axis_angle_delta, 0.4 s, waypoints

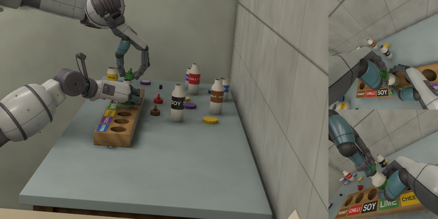R 613 191 80, 9 88 -47, 99 -10 0, 42, tips 22 26 153, 34 87 155, 9 89 155. L 618 198 169, -12 -3 -99, -89 -44 12, 28, tips 22 -34 153, 34 -82 155, 9 -82 154. Base. Camera 1040 -1432 554, -17 94 -29, 98 20 7

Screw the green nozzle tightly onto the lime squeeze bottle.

right position: 0.0 0.0 0.0; gripper: 2.7; thumb: 0.1 1.2 -0.2; index: 0.0 -0.6 -0.1; middle: 0.0 -0.7 -0.2
left position: -0.2 0.0 0.1; rotation: -0.70 -0.70 0.16 3.0; gripper: 1.3; thumb: 0.1 -1.0 -0.2; index: -0.1 0.5 -0.1; middle: 0.0 0.6 -0.2
base: 0.0 0.0 0.0
